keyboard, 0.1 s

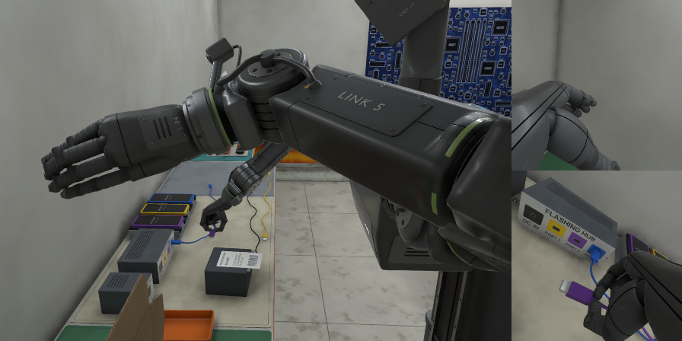R -133 606 1115, -4 99 -11, -97 -1 24, 0, tips 14 32 90, 16 45 91, 5 37 53, -8 34 49, -17 33 44. L -165 140 415, -67 57 47, 67 19 72, 81, tips 13 10 103, 18 -89 104, 3 -89 105, -11 -90 102, -24 -88 86. Base. Camera 681, 0 34 94, 100 1 0

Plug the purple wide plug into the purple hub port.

R> a4 r3 s1 k1 e4
